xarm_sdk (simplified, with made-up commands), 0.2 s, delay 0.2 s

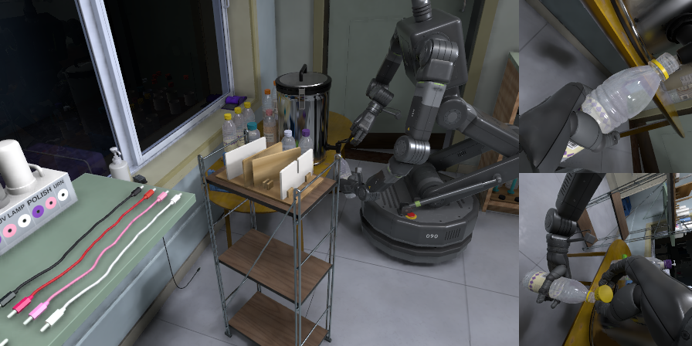R 325 35 544, 47 -16 -87, 31 95 0, 24, tips 14 28 124, 23 66 125, 7 67 125, -10 43 56, -22 42 51. L 350 10 353, -14 -99 -7, -94 11 32, 25, tips 18 -20 125, 23 -73 127, 6 -48 117, -12 -53 118, -28 -90 109. Base. Camera 531 1556 1278, 13 -85 -51, -99 -12 -6
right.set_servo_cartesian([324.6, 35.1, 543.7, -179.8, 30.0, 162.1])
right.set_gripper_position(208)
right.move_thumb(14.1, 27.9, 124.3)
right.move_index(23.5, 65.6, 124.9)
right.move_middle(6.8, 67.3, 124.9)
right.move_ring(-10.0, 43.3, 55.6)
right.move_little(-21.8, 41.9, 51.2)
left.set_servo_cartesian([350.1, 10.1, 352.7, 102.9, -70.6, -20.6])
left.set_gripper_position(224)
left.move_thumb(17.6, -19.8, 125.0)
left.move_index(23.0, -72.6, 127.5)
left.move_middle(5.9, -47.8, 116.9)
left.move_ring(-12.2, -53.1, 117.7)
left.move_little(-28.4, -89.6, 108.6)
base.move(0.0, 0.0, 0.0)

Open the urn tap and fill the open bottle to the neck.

right.set_servo_cartesian([328.1, 33.7, 537.4, -179.9, 30.0, 162.1])
right.set_gripper_position(76)
right.move_thumb(15.4, 46.3, 118.6)
right.move_index(22.4, 58.4, 122.9)
right.move_middle(6.2, 57.3, 121.1)
right.move_ring(-10.3, 42.7, 55.8)
right.move_little(-21.4, 41.7, 51.4)
left.set_servo_cartesian([350.0, 10.1, 352.8, 103.0, -70.6, -20.7])
left.set_gripper_position(93)
left.move_thumb(16.4, -26.6, 124.6)
left.move_index(22.7, -70.8, 127.3)
left.move_middle(4.7, -44.1, 114.2)
left.move_ring(-11.8, -50.3, 116.6)
left.move_little(-28.3, -89.2, 108.8)
